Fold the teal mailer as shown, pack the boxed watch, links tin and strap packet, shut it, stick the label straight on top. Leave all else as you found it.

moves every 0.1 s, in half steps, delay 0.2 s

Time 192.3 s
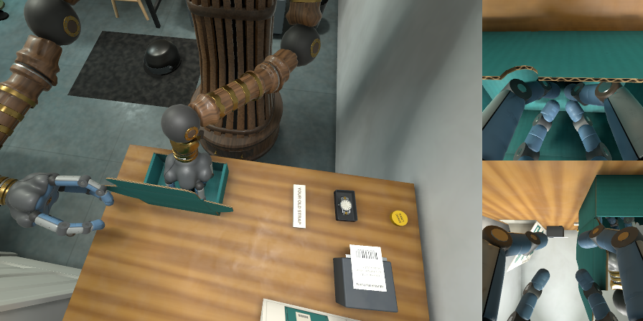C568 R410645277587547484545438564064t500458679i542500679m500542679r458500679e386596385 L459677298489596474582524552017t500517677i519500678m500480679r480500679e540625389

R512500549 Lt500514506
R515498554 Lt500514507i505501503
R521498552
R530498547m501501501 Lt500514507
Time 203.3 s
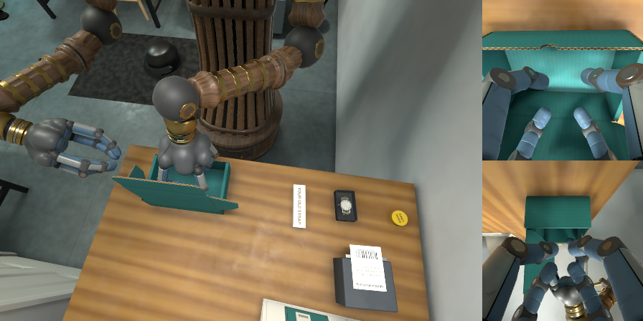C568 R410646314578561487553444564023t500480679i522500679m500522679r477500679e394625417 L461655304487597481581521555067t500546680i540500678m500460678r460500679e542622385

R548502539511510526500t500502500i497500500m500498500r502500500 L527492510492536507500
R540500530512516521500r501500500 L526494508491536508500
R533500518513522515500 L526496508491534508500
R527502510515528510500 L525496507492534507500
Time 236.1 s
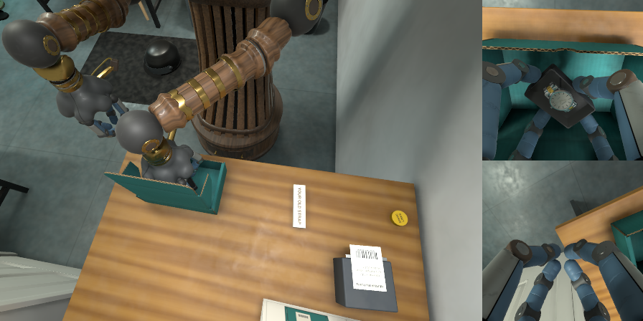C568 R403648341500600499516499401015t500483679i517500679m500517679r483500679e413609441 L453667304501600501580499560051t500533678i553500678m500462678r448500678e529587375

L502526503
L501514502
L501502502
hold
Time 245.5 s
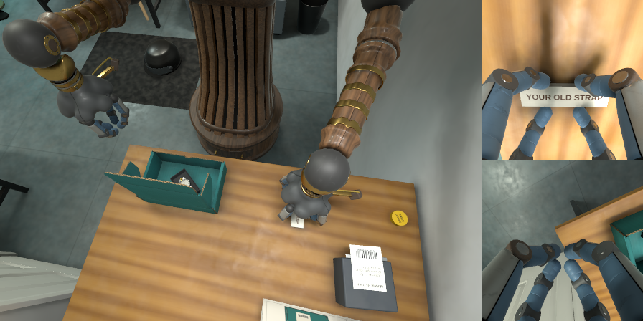C568 R403648341500600499516499401015t500483679i517500679m500517679r483500679e413609441 L539677287500600500562500421054t500537679i538501679m500464680r464499680e579584382

Lm502512496r510502496
Lt500497499i496498499m503504499r502502499
Lt500499500i496498499m502505498r503502499
Lt500498499i494498498m502506497r505502498
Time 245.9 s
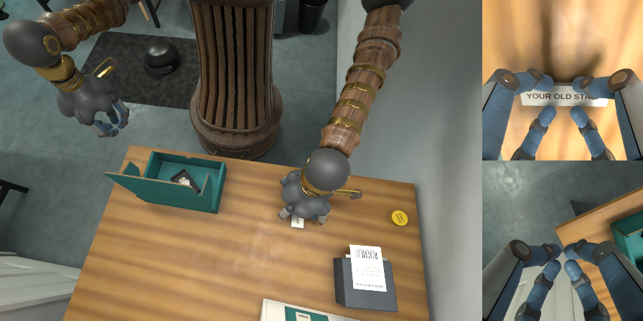C568 R403648341500600499516499401015t500483679i517500679m500517679r483500679e413609441 L538677288500600500562500421041t500531677i533502677m498471678r469498677e579584382

Lt500497499i493498497m502507497r506502498
Li492498497m502508497r507502498
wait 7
L499486503
L499456503
L499426503
L498404504m503507497r506502497
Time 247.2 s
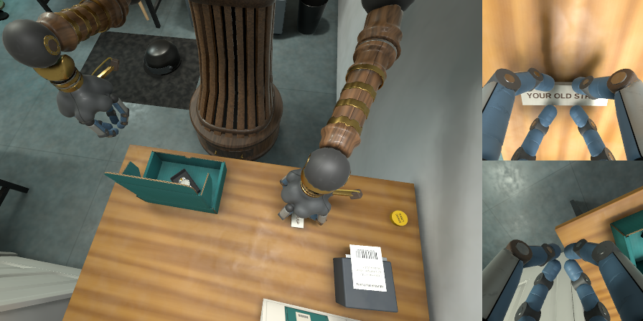C568 R403648341500600499516499401015t500483679i517500679m500517679r483500679e413609441 L538676288500600500562500421040t500531677i532503677m497472677r470498677e579584382

L487408517502492499500
L470426536502478499500
L454454552503470501500t500496498e494518517
L448478558501466502500
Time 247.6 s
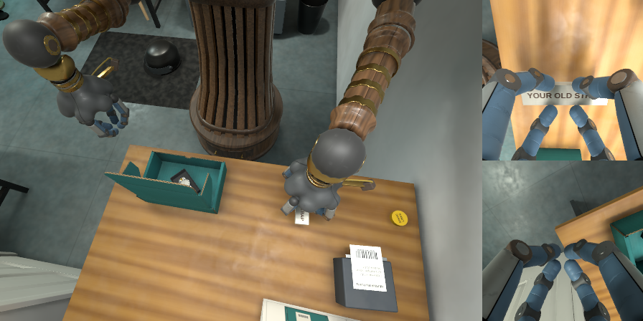C568 R403648341500600499516499401015t500483679i517500679m500517679r483500679e413609441 L538658289500600499564499423040t500532677i532504677m497472677r470498677e584582383

L447494561502464499500
L447500561502464499500
L446500559502464499500
L444500555502464499500
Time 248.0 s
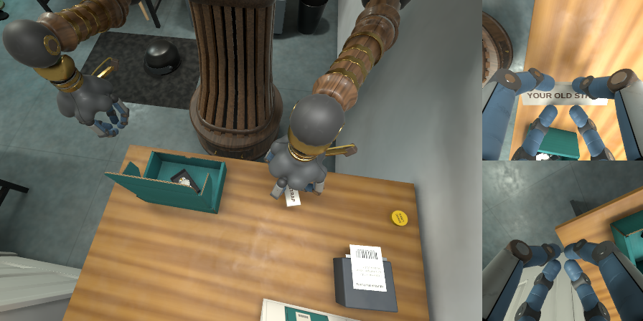C568 R403648341500600499516499401015t500483679i517500679m500517679r483500679e413610441 L527652300500600499581499441040t500532677i532504677m497472677r470498677e581589390

L441500550500464500500
L440500544501464502500
L436498537501464502500
L432500530502466499500
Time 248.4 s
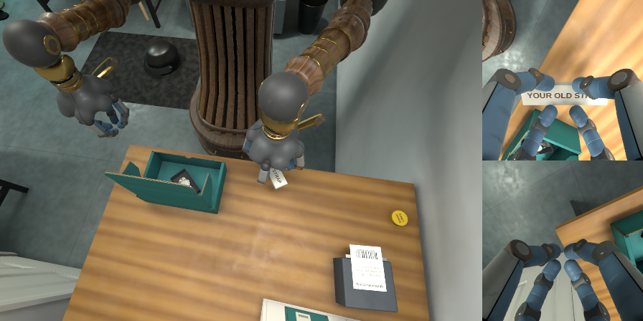C568 R403648341500600499516499401015t500483679i517500679m500517679r483500679e413610441 L514652313500600499595500469040t500531677i532504677m497472677r470498677e570598399

L429500525502466499500
L427498522500464500500
L425498518498464501500
L426498515500466500500
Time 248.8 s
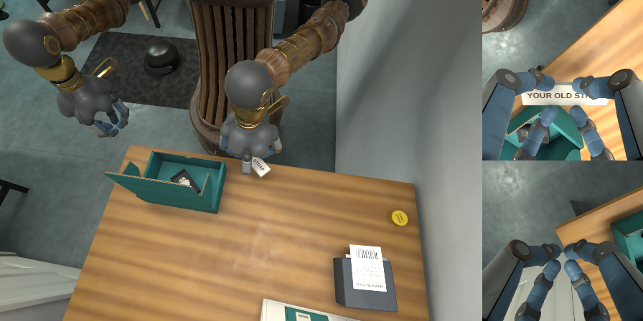C568 R403648341500600499516499401015t500483679i517500679m500517679r483500679e413610441 L501652318500600501600500492040t500531677i532504677m497472677r470498677e563600400

L425498514500466500500e463492475
L425500514498464501500e463492475
L426498515498464501500
L426498515498464501500
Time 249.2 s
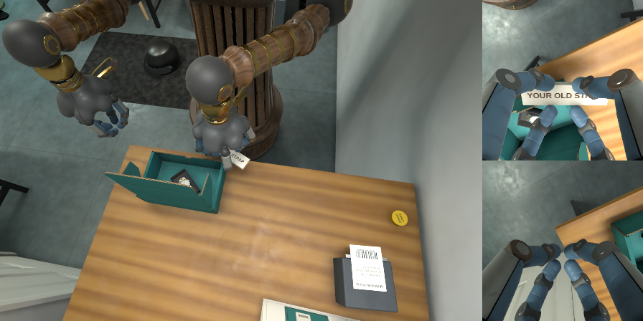C568 R403648341500600499516499401015t500483679i517500679m500517679r483500679e413609441 L484652321501600501598499520040t500531677i532504677m497472677r470498677e553601397

L424498509498464501500
L422500501501466502500
L430502476501474502500
L446506439498488501500
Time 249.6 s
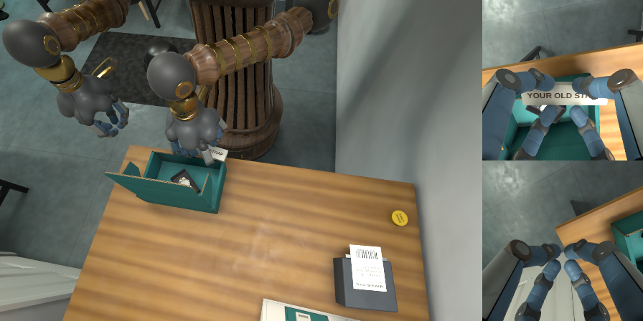C568 R403648341500600499516499401015t500483679i517500679m500517679r483500679e413609441 L467652324501600500589499546040t500531677i532504677m497472677r470498677e544599392

L463506420498496501500
L474504423
L482502446
L493498476
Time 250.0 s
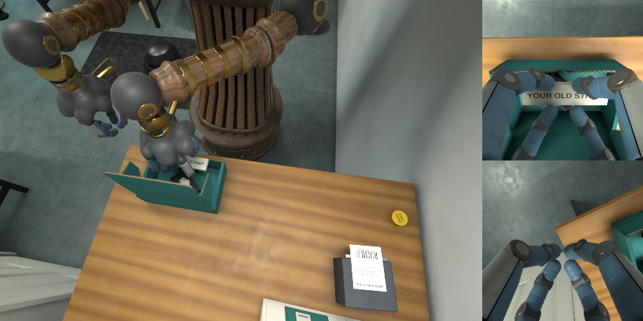C568 R403648341500600499516499401015t500483679i517500679m500517679r483500679e413609441 L455654313502600501582498557040t500531677i532504677m497472677r470498677e533591379

hold
hold
hold
L503500501498500501500
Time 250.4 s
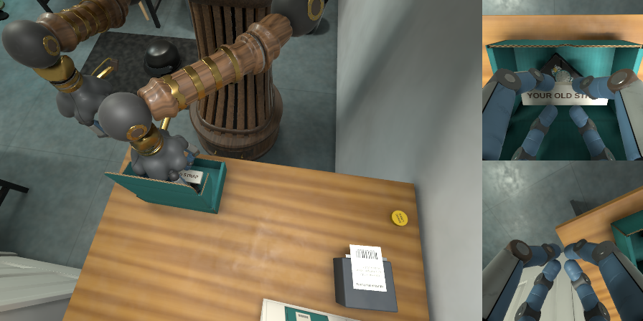C568 R403648341500600499516499401015t500483679i517500679m500517679r483500679e413609441 L452654305501600501582499557040t500531677i532504677m497472677r470498677e530586374

L503504501
L503528501
L501552502500502500500e494496497
L501560502500504500500
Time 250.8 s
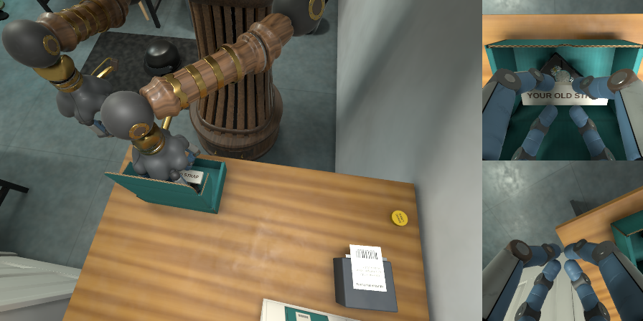C568 R403648341500600499516499401015t500483679i517500679m500517679r483500679e413609441 L452654305500600500582500557040t500531677i532504677m497472677r470498677e530587374

L501554502
L502544503
L502530503
L501514502
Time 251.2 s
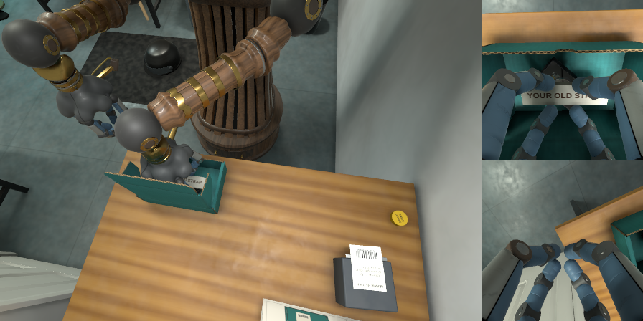C568 R403648341500600499516499401015t500483679i517500679m500517679r483500679e413609441 L452667305501600500583499556040t500531677i532504677m497472677r470498677e529587375

hold
hold
hold
Lt500503499i502500500m500498500r498500500
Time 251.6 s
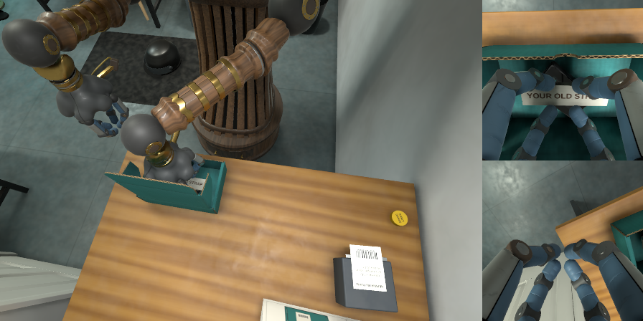C568 R403648342500600499516499401015t500483679i517500679m500517679r483500679e413609441 L452670305500600500583500556039t500531677i532504677m497472677r470498677e528587375

hold
Lt500503499
Lt500505500i502499500m500498500r498500500
Lt500505501i502499500m501498500r498500500
Lt500507502i502499500m501498500r498500500
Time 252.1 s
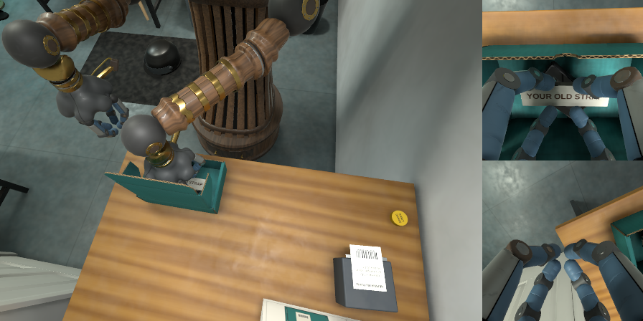C568 R403648341500600499516499401015t500483679i517500679m500517679r483500679e413609441 L452671305500600500583500556042t500533675i533504677m496471677r469497676e528587375

hold
hold
Lt500498500i503500501m500497500r498500500
Lt500498500i504500501
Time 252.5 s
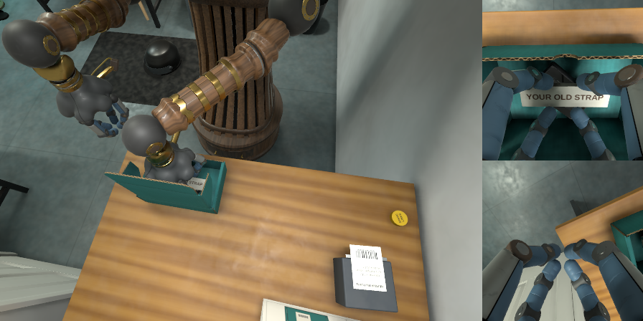C568 R403648341500600499516499401015t500483679i517500679m500517679r483500679e413609441 L452671305500600500583500556052t500541677i535504676m496469677r467497676e528587375

hold
Li501499501m501497501r499501501
Lt500502501i499498501m502498501r501502501
Li499497501m503500501
L503498501t500502502m502500501
L505498501r500501501
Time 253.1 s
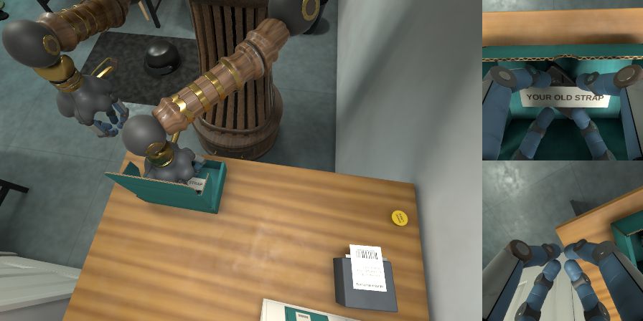C568 R403648341500600499516499401015t500483679i517500679m500517679r483500679e413609441 L452671305500600500583500556054t500539677i538503678m497465677r465498677e528587376

Li499498500m501500501r500501501
Li498498500
Li497498500m502501501r500501501
hold
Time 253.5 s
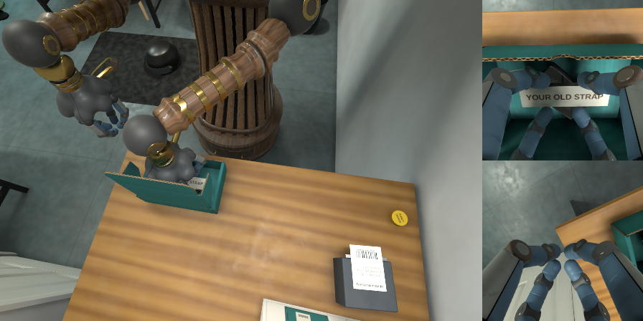C568 R403648341500600499516499401015t500483679i517500679m500517679r483500679e413609441 L452671305500600500583500556057t500541679i538500679m499465679r466499678e529588376

L501488502m502502500r499501501
L502472503i497499499m502502499r499501500
L503452510i498500498r500500499
L505434516i501501499m499500499
L514430531t500501500i502501501m499499500
